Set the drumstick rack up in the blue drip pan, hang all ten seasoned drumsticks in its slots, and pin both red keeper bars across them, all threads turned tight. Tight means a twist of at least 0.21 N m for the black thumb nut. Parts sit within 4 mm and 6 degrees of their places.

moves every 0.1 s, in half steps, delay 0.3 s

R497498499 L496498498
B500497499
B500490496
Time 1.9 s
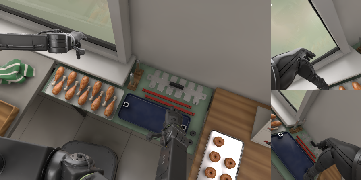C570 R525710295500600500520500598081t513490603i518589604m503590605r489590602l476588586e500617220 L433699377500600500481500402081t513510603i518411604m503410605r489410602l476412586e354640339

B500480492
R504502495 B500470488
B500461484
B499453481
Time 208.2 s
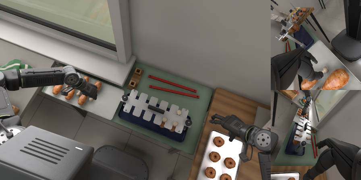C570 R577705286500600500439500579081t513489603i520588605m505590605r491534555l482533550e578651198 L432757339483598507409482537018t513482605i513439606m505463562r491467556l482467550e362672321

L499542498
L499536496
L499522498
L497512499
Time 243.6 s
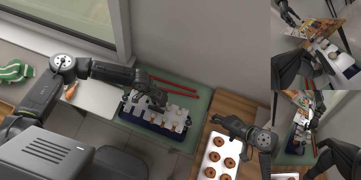C570 R577706286500600500439500579081t513489603i520588605m505590605r491534555l482533550e578651198 L519733321500600500408500538009t513476604i513445605m505463555r492465548l481465544e427670336

Lt500502500i500498500
Lt500502500i500497500
Lt500503500i500497500
Lt500503500m500501503r500500502l500500501
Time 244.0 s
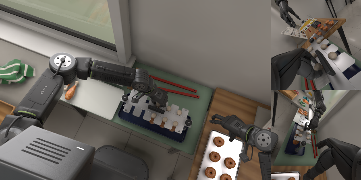C570 R577706286500600500439500579081t513489603i520588605m505590605r491534555l482533550e578651198 L519733321500600500408500538013t513478605i513443606m505463555r492465548l481465544e427670336

L497500499m500500505r500500503l501502503
Lm500500505r500501503l500501503
L496484499t500501500m500500504r500500502
L496454499r500500502l500500501
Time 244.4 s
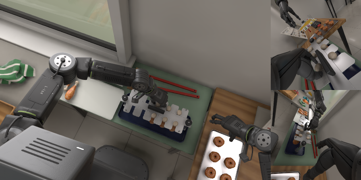C570 R577706286500600500439500579081t513489603i520588605m505590605r491534555l482533550e578651198 L519733321500600500408500538017t512481605i513440606m505463557r492465549l481465544e427670336

L477434506l500500501
L441440520501500502500m500500501r500500502
L403462532502500506500l500500501e416468520
L379482542503500508500r500501502l501501502e398476515
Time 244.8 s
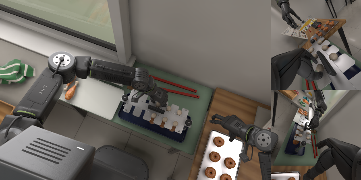C570 R577706286499600500439500579081t513489603i520588605m505590605r491534555l482533550e578651198 L519729321500600500408500538018t512482604i513440606m505463561r492465552l482467547e426669336

L368494546503500509500r500501502l501501502e391478509
L367498549503500509500l501500501e391484501
L367498549503500509500l500500501e388484493
L366500547503502509500e392488486
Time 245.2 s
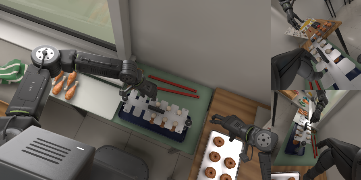C570 R577706286499600500439500579081t513489603i520588605m505590605r491534555l482533550e578651198 L507723326498600501408498538018t512482604i513439606m505463562r492466554l482467548e414663339

L366504547e394490479
L368512546501500508500e401490474
L370526548501500508500
L372540547503500508500
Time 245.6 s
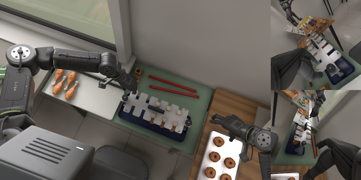C570 R577706286499600500439500579081t513489603i520588605m505590605r491534555l482533550e578651198 L485723334494600503408493538018t512482604i513439606m505463562r492466556l482467550e395661339

L376552546503500508500
L378558545503500508500
L380560544
L381562546502500506500e454508471
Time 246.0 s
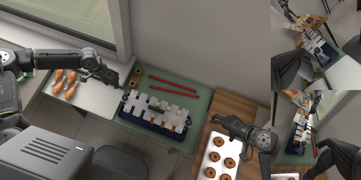C570 R577706286499600500439500579081t513489603i520588605m505590605r491534555l482533550e578651198 L461728343490599505408489538018t512482604i513439606m505463562r492466556l482467550e378660334

L382562544502500506500
L382562546502500506500
L382562546504500505500
L384566545504500505500
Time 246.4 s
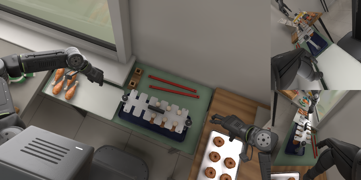C570 R577705286500600500439500579081t513489603i520588605m505590605r491534555l482533550e578651198 L441738351486599505409485538018t512482604i513439606m505463562r492466556l482467550e368662328

L391566541
L405564536501500504500
L427552527
L456532515
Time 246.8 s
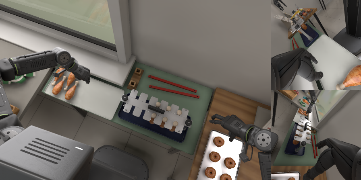C570 R577705286500600500439500579081t513489603i520588605m505590605r491534555l482533550e578651198 L422749359484599507409483538018t512482604i513439606m505463562r492466556l482467550e362664323

L481514506
hold
hold
L499498498
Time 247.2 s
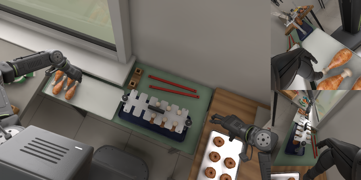C570 R577705287500600500439500579081t513489603i520588605m505590605r491534555l482533550e578651198 L410757363483598506409482538018t512482604i513439606m505463562r492466556l482467550e362668322

hold
hold
hold
hold
L501500497
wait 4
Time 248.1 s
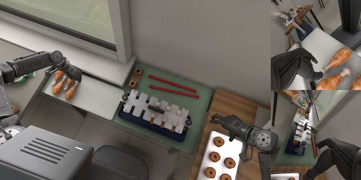C570 R577705286500600500439500579081t513489603i520588605m505590605r491534555l482533550e578651198 L410757363483598507409481538018t512482604i513439606m505463562r492466556l482467550e362668322

L500498500
hold
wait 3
L499520496
L497540497503502501500e518516509
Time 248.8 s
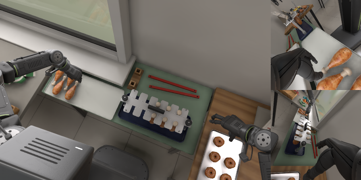C570 R577705286500600500439500579081t513489603i520588605m505590605r491534555l482533550e578651198 L410757363483598507409481538018t512482604i513439606m505463562r492466556l482467550e362668322

L497552497
L497548497
L499542498
L499534496
L499524496
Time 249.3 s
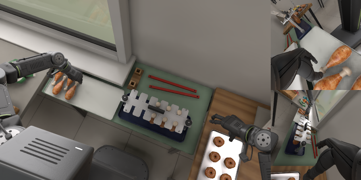C570 R577705286500600500439500579081t513489603i520588605m505590605r491534555l482533550e578651198 L410762363482598508410481538018t512482604i513439606m505463562r492466556l482467550e364671323

hold
hold
hold
hold
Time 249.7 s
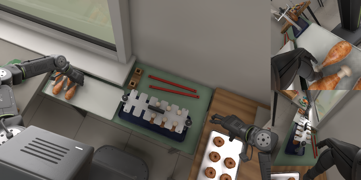C570 R577705286500600500439500579081t513489603i520588605m505590605r491534555l482533550e578651198 L410768363482598508410481538018t512482604i513439606m505463562r492466556l482467550e367674323

Li499499500
Lt500495500i499505500
hold
Lt500495500i500505500
Lt500495500i501506500
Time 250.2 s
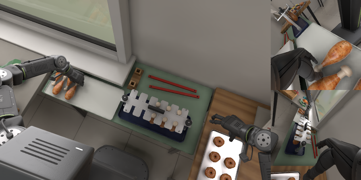C570 R577705286500600500439500579081t513489603i520588605m505590605r491534555l482533550e578651198 L410769363482598508410481538018t512482605i513440605m505463562r492466556l482467550e367674323

Lt500499500i500502500
Lt501495498i501506498m500500499r500500499l500500499
Lt501492498i501508498m500500497r500500497l501500498
Lt501491498i501509498
Lt501494499i501505499m500500497l501500498
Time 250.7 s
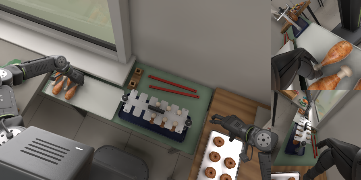C570 R577705286500600500439500579081t513489603i520588605m505590605r491534555l482533550e578651198 L410769363482598508410481538011t512478605i512445606m505463562r492466556l482467550e367674323

Lt501493499i501506499m500500497r500500498l500500498
Lt501494499i501505499r500500498
Lt500495499l500499499
Lt500494499r500499499l500499499
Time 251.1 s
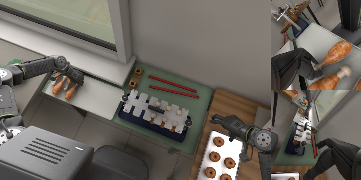C570 R577705286500600500439500579081t513489603i520588605m505590605r491534555l482533550e578651198 L410769363482598508410481538010t513477604i513446605m505463558r492466553l483467548e367674323

Lt500493498i500506498
Li501507498m500500499r500499499l500499499
Lt501492498i501508498m500500498r500499498l500499499
Lt501495499i501505499
L498480501497500491500m500499500r499500500
L496454499491500480500m500500501
L491424492489500472500m500500502r500500501l500501501
L487406479486500471500
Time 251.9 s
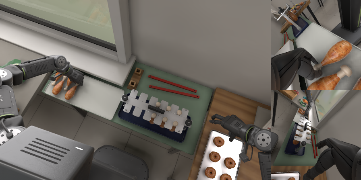C570 R577705286500600500439500579081t513489603i520588605m505590605r491534555l482533550e578651198 L410769363482598508410481538010t513477604i513446605m506463555r492465549l482465545e367674323

L480396460490500478500
L475394443t500494499i500506499
L484398432t500493498i501507498m500500499
L501402428t500492498i501508498r500500499l500499499
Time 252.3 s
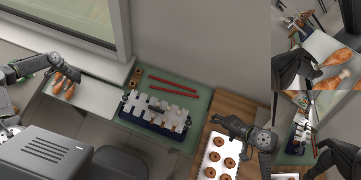C570 R577705287500600500439500579081t513489603i520588605m505590605r491534555l482533550e578651198 L409759362494600503408494539010t513477604i513446606m506463557r492465550l482466546e361671320

L541420434497500499500t500491498i501509497m500500498e470460474
L582442443i501508498r500500498e496480499
L614462449t501492498l501500499e518498523
L630472454t502492498e531510536
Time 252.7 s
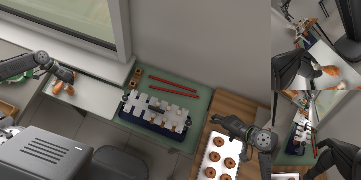C570 R577705286500600500439500579081t513489603i520588605m505590605r491534555l482533550e578651198 L407742352500600501408499539009t513477604i513446606m506463556r492465550l482466546e349661311

L632474454e542514545
L631474450e550516549
L625476439e552516548
L621480426e556516547
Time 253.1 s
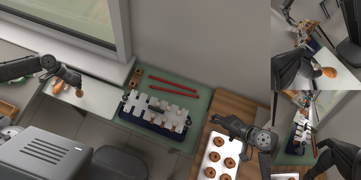C570 R577705286500600500439500579081t513489603i520588605m505590605r491534555l482533550e579651198 L423734343499600500408499539009t513476604i513446606m506463555r492465548l482466544e350659313

L610484413e554516543
L602488401e560518541
L595492394e564522540
L593496393
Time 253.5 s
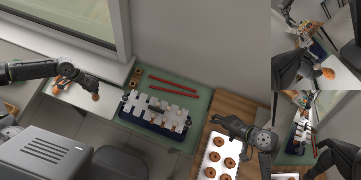C570 R577706286500600500439500579081t513489603i520588605m505590605r491534555l482533550e578651198 L442731336499600500408499539009t513476604i513446606m506463555r492465548l482466544e359662321

L600500401
L608504413
L619506428
L626510441t499492498m500499499r500499500
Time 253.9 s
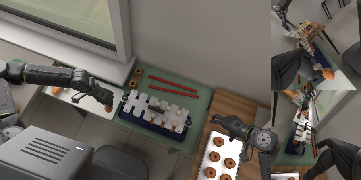C570 R577705286500600500439500579081t513489603i520588605m505590605r491534555l482533550e578651198 L461730318499600500408499539009t513476604i513446606m506463555r492465548l482466544e370666328

L621510451
L609508459e619532509
L577504472e585518503
L544502485
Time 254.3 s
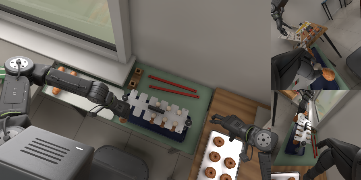C570 R577706286500600500439500579081t513489603i520588605m505590605r491534555l482533550e578651198 L481731305499600500408499539009t513476604i513446606m506463555r492465548l482466544e389674334

hold
hold
hold
hold
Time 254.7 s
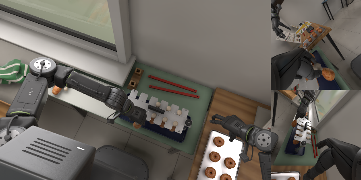C570 R577706286500600500439500579081t513489603i520588605m505590605r491534555l482533550e578651198 L495732300499600500408500539010t512476604i513446606m506462554r492464548l482466544e406678335

L497498499
hold
hold
hold
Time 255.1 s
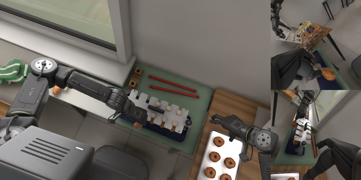C570 R577705286500600500439500579081t513489603i520588605m505590605r491534555l482533550e578651198 L496732299500600500408500539010t512476604i513446606m506462554r492464548l482466544e406678335

hold
Lt501492498i501509497
L496500499
hold
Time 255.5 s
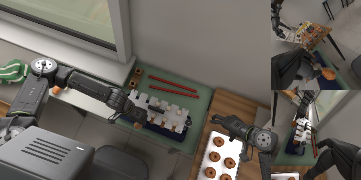C570 R577706286500600500439500579081t513489603i520588605m505590605r491534555l482533550e578651198 L496732299500600500408500539010t512476604i513446606m506462554r492464548l482466544e406678335

hold
L496498499
hold
hold
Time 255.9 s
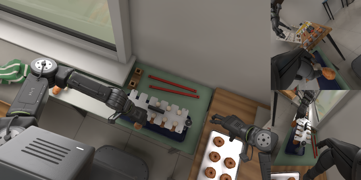C570 R577706286500600500439500579081t513489603i520588605m505590605r491534555l482533550e578651198 L496732299500600500408500539010t512476604i513446605m506462554r492464548l482466544e406678335

hold
hold
hold
hold
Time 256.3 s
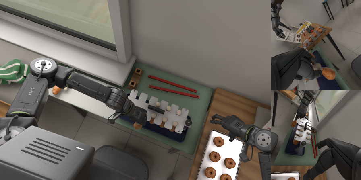C570 R577706286500600500439500579081t513489603i520588605m505590605r491534555l482533550e578651198 L496733300500600500408500539010t512476604i513446605m506462554r492464548l482466544e406678335

hold
hold
L506498513
L513500525
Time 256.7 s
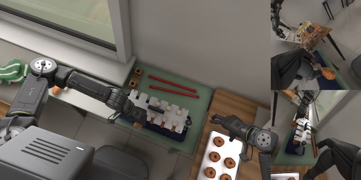C570 R577706286500600500439500579081t513489603i520588605m505590605r491534555l482533550e578651198 L496732300500600500408500539010t512476604i513446605m506462554r492464548l482466544e406678335

L517500539
L516500543
L516498543
L516498541
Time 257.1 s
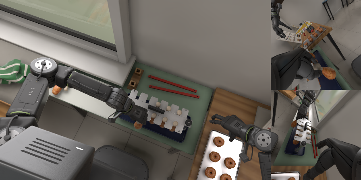C570 R577705286500600500439500579081t513489603i520588605m505590605r491534555l482533550e578651198 L497733301500600500408500539010t512476604i513446605m506462554r492464548l482466544e406678335

L514500535
L511504528
L506504517
hold
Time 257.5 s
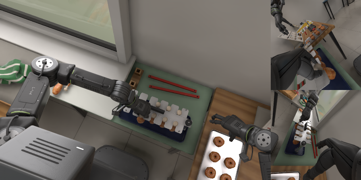C570 R577706286500600500439500579081t513489603i520588605m505590605r491534555l482533550e578651198 L500733309500600500408500539010t512476604i513446605m506462554r492464548l482466544e408676336

hold
hold
Lt502492498i501508498
hold
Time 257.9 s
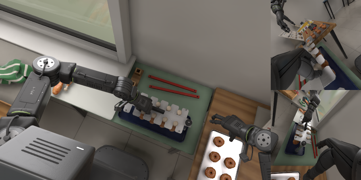C570 R577706286500600500439500579081t513489603i520588605m505590605r491534555l482533550e578651198 L502733312500600500408500539010t512477604i513446605m506462554r492464548l482466544e409676336

Lt501494499i501506499
Lt500497500i501503500
Lt499500500i500499500
Lt499501500
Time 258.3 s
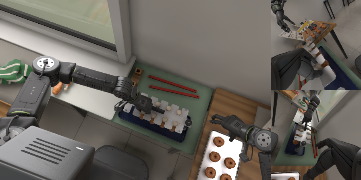C570 R577706286500600500439500579081t513489603i520588605m505590605r491534555l482533550e578651198 L502733312500600500408500539010t513477604i513446605m506462554r492464548l482466544e409676336

Lt499501499i499498499
Lt500502500i500498500
Lt500504500i500496500
hold
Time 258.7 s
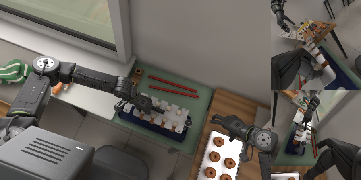C570 R577706286500600500439500579081t513489603i520588605m505590605r491534555l482533550e578651198 L502733312500600500408500539012t513478605i513445606m506462554r492464548l482466544e409676336

Lt500502500
hold
L497496499
L496470499
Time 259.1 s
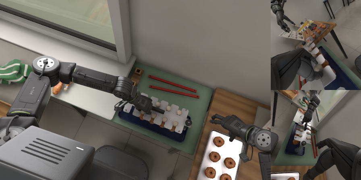C570 R577706286500600500439500579081t513489603i520588605m505590605r491534555l482533550e578651198 L502733312500600500408500539016t513481605i513442605m506462554r492464548l482466544e409676336

L492442503
L462436513501500502500i500499500m500501503r500500501l500500501e466458513
L427450527502500506500m500501505r500500503l500501503e434456510
L393472538503500508500m500501506r500502505e408462501
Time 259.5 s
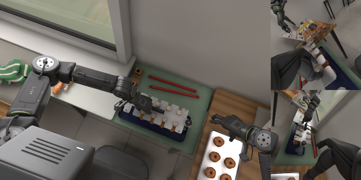C570 R577706286500600500439500579081t513489603i520588605m505590605r491534555l482533550e578651198 L502731313500600500408500539018t513482605i513441605m506462554r492464548l482466544e409675336

L376488546503500509500m500500505l500500503e394468491
L370498548504500511500r499500502l500500502
L370500548504500511500r500500502
L372508547504500511500m500500501r500500502l500500501
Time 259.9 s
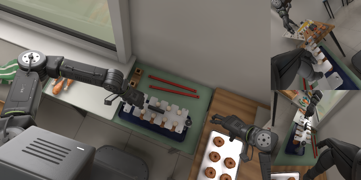C570 R577706286499600500439500579081t513489603i520588605m505590605r491534555l482533550e578651198 L490723317498600501408497538018t513482605i513440605m506463559r492466552l482467547e400669338

L372514547503500509500
L372528547503500508500l500500501
L374538546503500508500
L377546548
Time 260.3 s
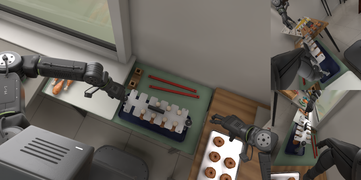C570 R577706286499600500439500579081t513489603i520588605m505590605r491534555l482533550e578650198 L469724325492600504408491538018t513482605i513440605m506463562r492466555l482466549e381665334

L379550547502500506500l500501500
L381552546502500506500
L381552546502500506500l501501501e451488461
L382552546502500506500
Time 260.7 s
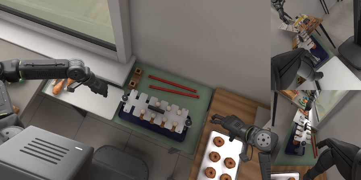C570 R577705286500600500439500579081t513489603i520588605m505590605r491534555l482533550e578650198 L448730333489599505408488538018t513482605i513440605m506463562r492466555l482466549e365663326

L382552546502500506500
L382552546502500506500
L381552546502500506500
L382556546
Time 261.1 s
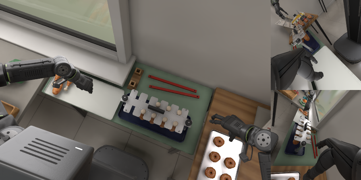C570 R577705286500600500439500579081t513489603i520588605m505590605r491534555l482533550e578651198 L429739341486599506409485538018t513482605i513440605m506463562r492466555l482468550e356662319

L386558544503500503500
L399558538503500503500
L414556533
L444540521
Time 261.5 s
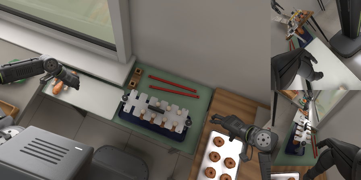C570 R577705286500600500439500579081t513489603i520588605m505590605r491534555l482533550e578651198 L409748349484599506409483538018t513482605i513440605m506463562r492466555l483468550e352662314

L470522512
hold
L497500499
hold
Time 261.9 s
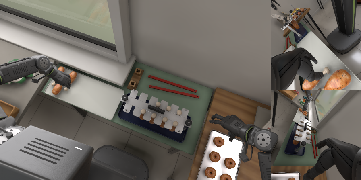C570 R577705286500600500439500579081t513489603i520588605m505590605r491534555l482533550e578651198 L396757355483598507409482538018t513482605i513440605m506463562r492466555l483468550e352665313

hold
hold
hold
hold
